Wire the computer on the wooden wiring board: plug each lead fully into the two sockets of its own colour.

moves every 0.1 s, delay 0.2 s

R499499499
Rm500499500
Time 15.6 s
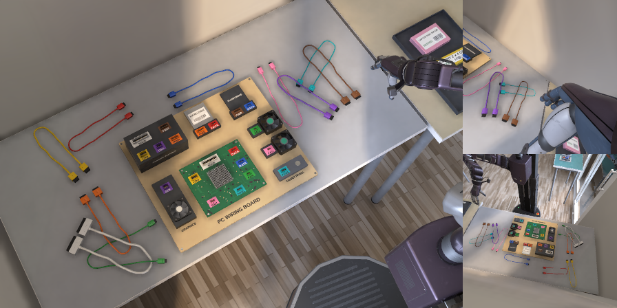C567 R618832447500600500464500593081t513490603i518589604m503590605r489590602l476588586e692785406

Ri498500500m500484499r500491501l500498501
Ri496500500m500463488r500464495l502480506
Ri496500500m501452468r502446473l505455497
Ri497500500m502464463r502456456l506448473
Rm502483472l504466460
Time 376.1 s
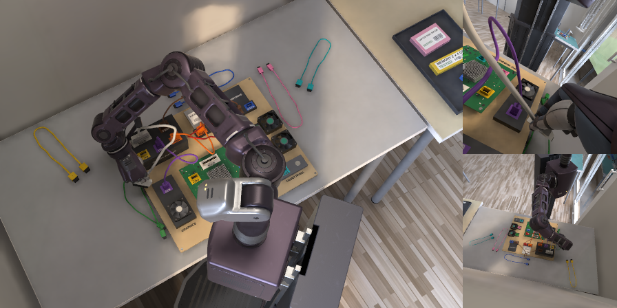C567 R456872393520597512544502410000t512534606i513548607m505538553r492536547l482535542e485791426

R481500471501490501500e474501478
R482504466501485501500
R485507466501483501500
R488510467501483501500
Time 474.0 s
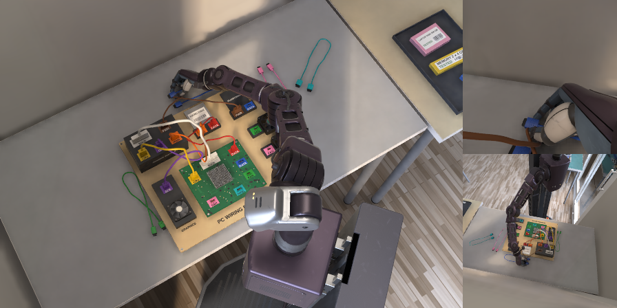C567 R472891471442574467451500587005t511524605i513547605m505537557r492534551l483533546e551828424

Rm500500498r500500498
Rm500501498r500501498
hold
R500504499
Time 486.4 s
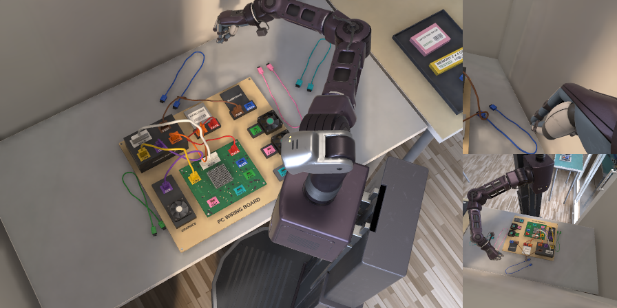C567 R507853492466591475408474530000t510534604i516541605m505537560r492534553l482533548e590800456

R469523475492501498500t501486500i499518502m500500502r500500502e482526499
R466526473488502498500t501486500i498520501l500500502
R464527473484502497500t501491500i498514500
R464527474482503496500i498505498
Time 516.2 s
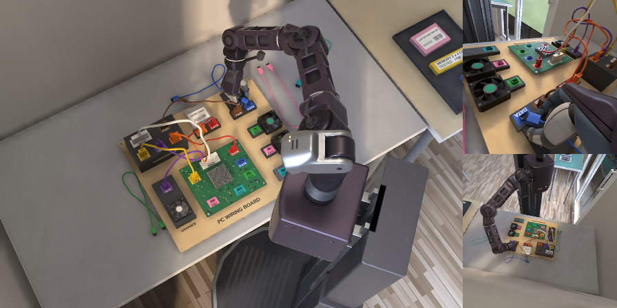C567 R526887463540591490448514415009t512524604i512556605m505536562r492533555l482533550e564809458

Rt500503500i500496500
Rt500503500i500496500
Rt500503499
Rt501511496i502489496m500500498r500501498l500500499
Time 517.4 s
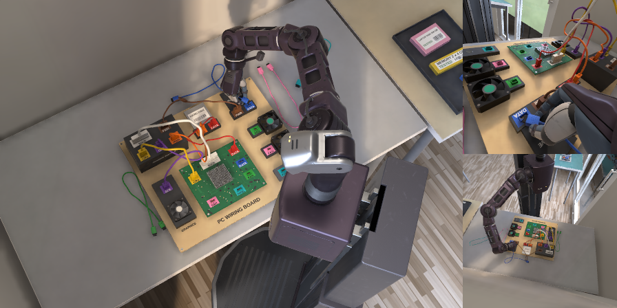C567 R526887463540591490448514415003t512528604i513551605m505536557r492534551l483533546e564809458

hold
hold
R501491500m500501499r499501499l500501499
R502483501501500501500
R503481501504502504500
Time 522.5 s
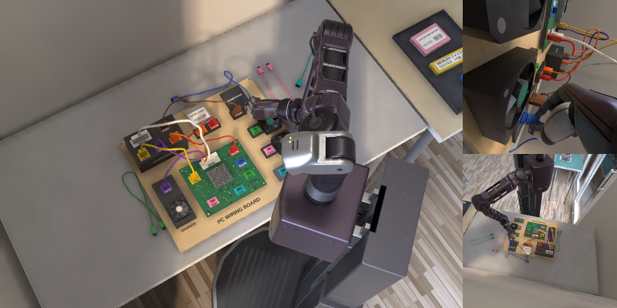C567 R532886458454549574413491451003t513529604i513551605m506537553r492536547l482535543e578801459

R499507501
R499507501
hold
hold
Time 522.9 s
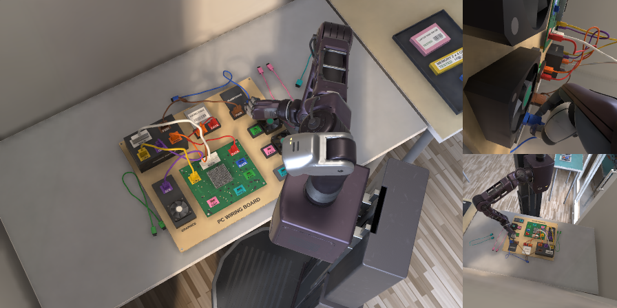C567 R532887459454548574413490452003t510529604i513551605m506537553r492536547l482535543e578803458

Rt509523490
hold
R499506501
R499507501
Rt506523490e500504499
hold
R499501500
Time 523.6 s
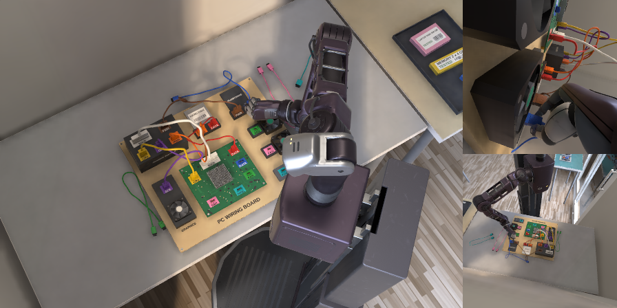C567 R532887458453548574413489452002t509529603i513551605m506537553r492536547l482535543e578803458

R499495498
R499495498
hold
Rt504524489
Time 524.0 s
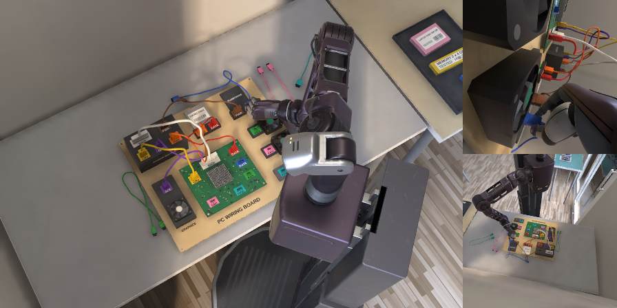C567 R532886458454549574413490452003t510529604i513551605m506537553r492536547l482535543e580802458

hold
Rt502519492i503482492
Rt501507498i501494498
R501498497t500499500i500501500e505500499
R505492490t500497500i500503500e512496498
R510484483t500496500i500505500e517489498
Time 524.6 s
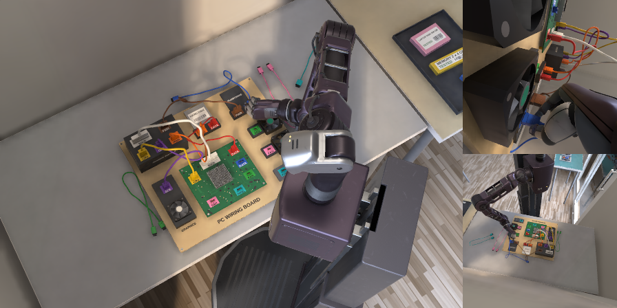C567 R532886458454549574413490452004t511528604i513551605m506537553r492536547l482535543e580802458

R511470482t501490500i500510500m500500502r500499503l500499503
R508461485t501491500i500508500m500499506
R504464491t501494500m500498506r500498506l500498505
R501473497m500499506r500499503l500499502
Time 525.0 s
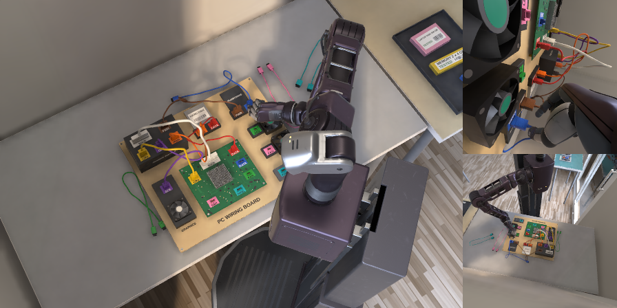C567 R535879453454549574413490452011t511523604i513557605m506537553r492536547l482535543e587797457

R499486500m500500504
Rr500500502l501500501
R499500499
hold
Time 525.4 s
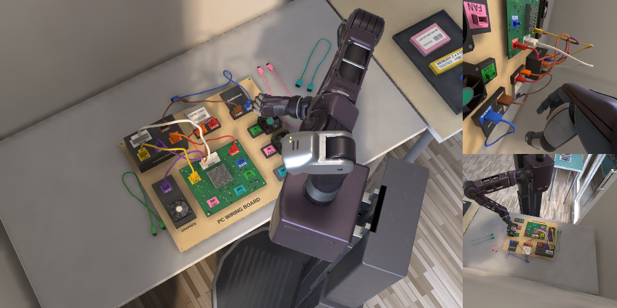C567 R536867451454549574413490452019t512517604i513562605m506536561r492534552l481533547e594787456

Rr500500502l500500501
Rl500500501
Rl500500501
R499501499r500500501l500500501
Rl500500501
hold
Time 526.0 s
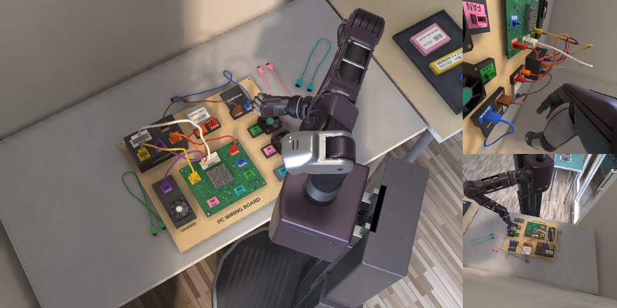C567 R536867451454549574413490452019t512517604i513562605m506536562r492534555l482533549e594787456

hold
B499501496
B497502484
B494504467
B491506450
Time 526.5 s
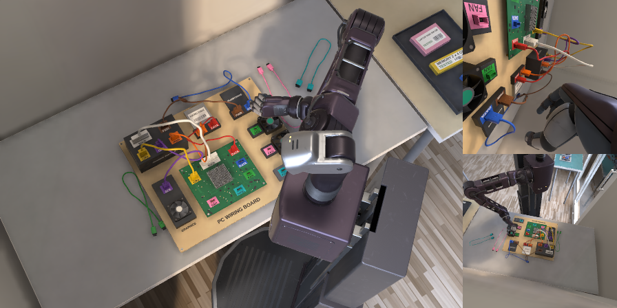C567 R538868451455549575412490454019t512517604i513562605m506536562r492534556l482533550e596787455

B488507439
B487508433
B487508433
B489507440
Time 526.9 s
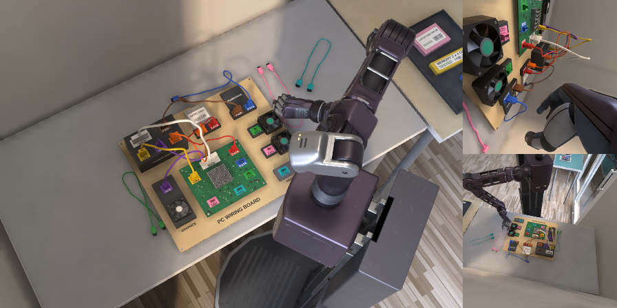C567 R561868450469549581405490469019t512517604i513562605m506536562r492534556l482533550e618787444

B490506449
B493504463
B496502480
hold
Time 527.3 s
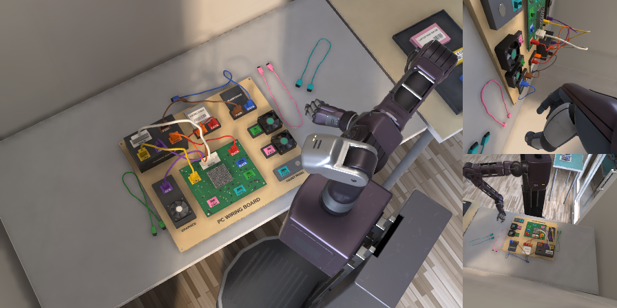C567 R580868446480549585402490483019t512517604i513562605m506536562r492534556l482533550e634787433

hold
hold
hold
hold
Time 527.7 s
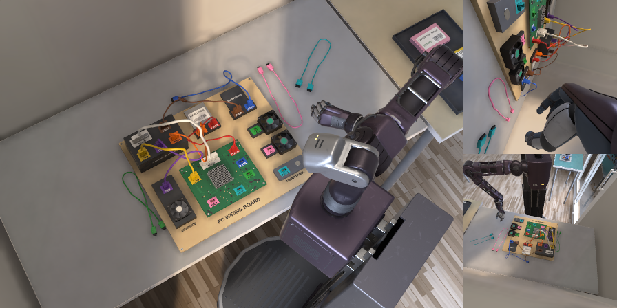C567 R582868446482549585402490485019t512517604i513562605m506536562r492534556l482533550e638787430

R498486499t501501500i500499500
R495472500498498502500t501505499i500495499m500500499r500500499
R487468499492493508500t501500500i500501500m500500501r499500500
R478473498485489513500t500504500i500496500m500501500r500500499
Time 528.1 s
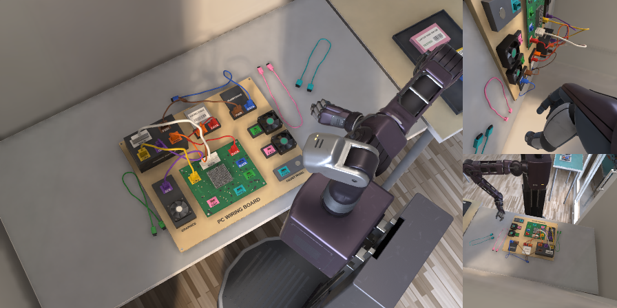C567 R582862446481550585402489485018t513518604i513561605m506536562r492534555l482533550e641782428

R470481499481487514500t500498501i500502501m500500501r500500501
R463488501479486513500
R455493503478487510500
R449496505476488507500
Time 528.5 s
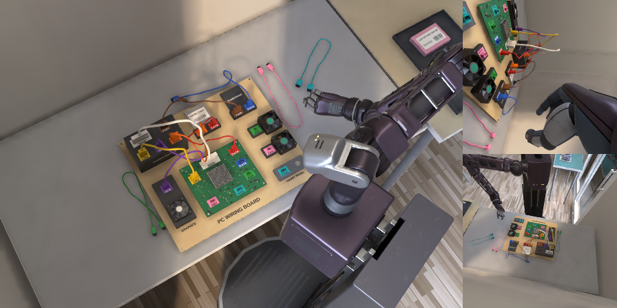C567 R572854445460561569408469475016t513519604i513560605m506536562r492534555l482533550e643776424

R445497507476490505500
R443498509476493502500
R442499511477496499500
R443499513478500497500
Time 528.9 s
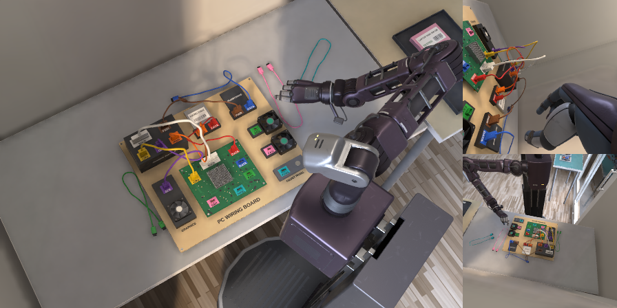C567 R550853446445575538416452474018t513518605i513561606m506536563r492534556l482533550e639781429

R448499514480504496500
R452499514482506495500
R453498516482509495500
R450498520481513494500
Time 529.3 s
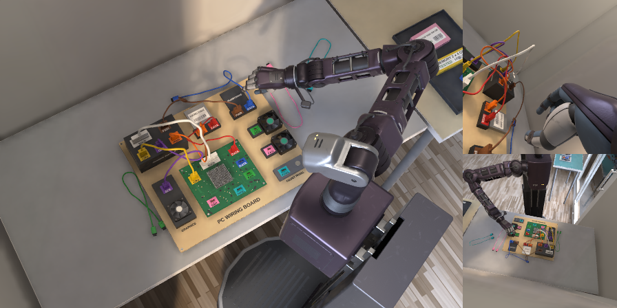C567 R528854451449585514414450490018t513518605i513561606m506536563r492534556l482533550e627793438

R450499522480517494500e454505517
R455499521481519494500e458507512
R461499520482520495500
R467501518482521496500
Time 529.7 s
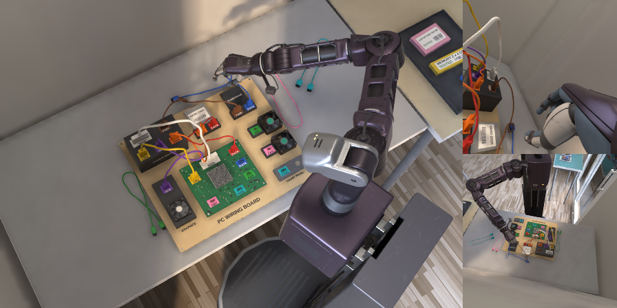C567 R505853461459591497411461524018t513518605i513561606m506536563r492534556l482533550e605797447

R471503517482523497500
R475506516483523498500
R481511514484523499500
R485517512484524499500
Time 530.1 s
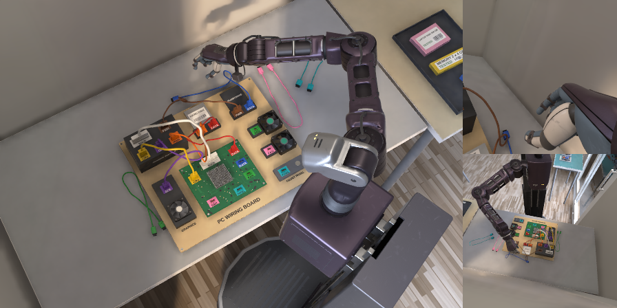C567 R493854467461591487421474555018t513518605i513561606m506536563r492534556l482533550e594801448

R489527510485524499500
R493539509486523499500
R498547506488520500500
R501549503492514500500e486525489
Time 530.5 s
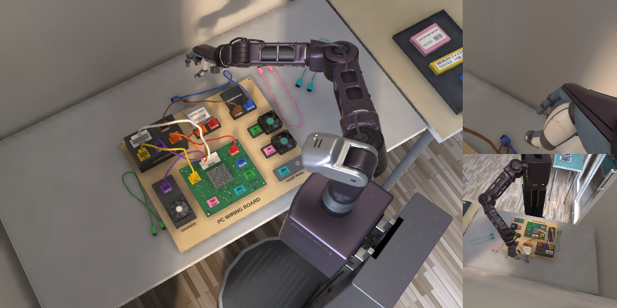C567 R487863472457588480444491582018t513518605i513561606m506536563r492534556l482533550e584809447

R502544501496508500500e487521490
R501535499e489517491
R501522499500501500500e493511493
R501510499
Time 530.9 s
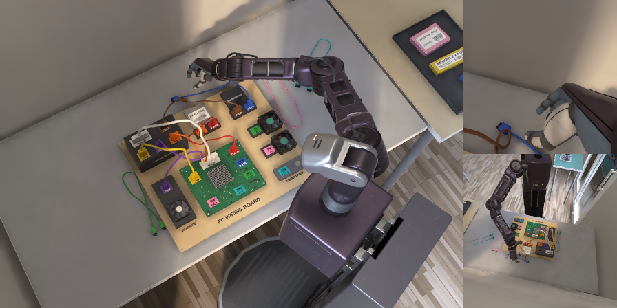C567 R487882474454586479459500591018t513518605i513561606m506536563r492534556l482533550e578820442

hold
hold
hold
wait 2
R500498498
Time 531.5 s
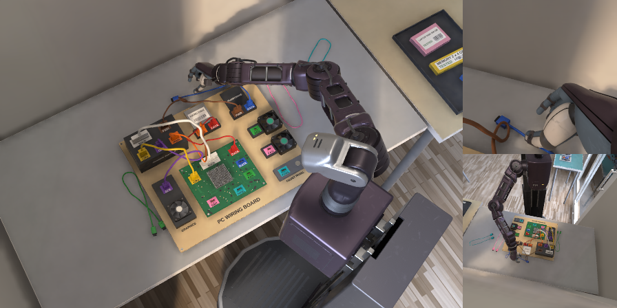C567 R487886474454586479459500591018t513518605i513561606m506536563r492534556l482533550e576823440

hold
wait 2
R498508498
R497517497
R497520497
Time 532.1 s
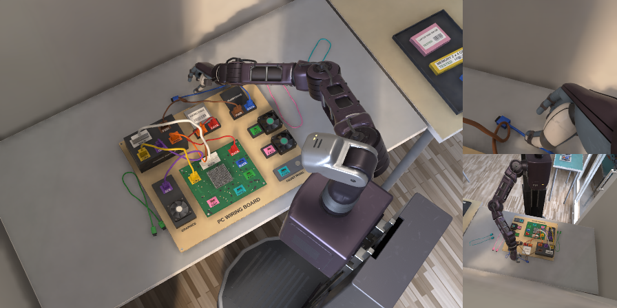C567 R487886474453586479459500591018t513518605i513561606m506536563r492534556l482533550e575823440

R498516499
R499509502
R498504504
R495501508
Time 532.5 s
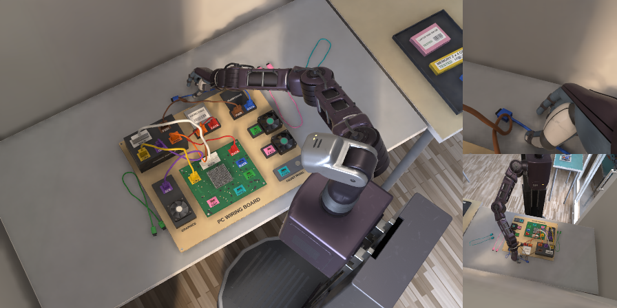C567 R486893473453586479459500591018t513518605i513561606m506536563r492534556l482533550e572826437

R493500512500500500500
R493500515
R494499516t499500500
R496499510i499501500
